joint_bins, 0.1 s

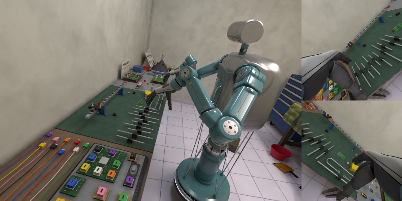R joints 48 31 -44 133 27 -111 58, 436 -144 984, 0 0 -100, 100 0 0, 96, tips 15 -12 123, 21 106 124, 4 106 125. L joints 31 51 -11 131 45 -97 37, 451 306 1002, 0 0 -100, -100 0 0, 96, tips 15 12 123, 21 -106 124, 4 -106 125. Torso joints 312. Base. Camera 376 1034 1376, 15 -89 -44, -96 -23 14

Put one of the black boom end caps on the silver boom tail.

128 128 128 128 128 128 128 255 128 128 128 128 128 128 128 128 128 128 128 128 128 128 128 128 255 128 128 128 128 128 128 128 128 128 128 141 136 118
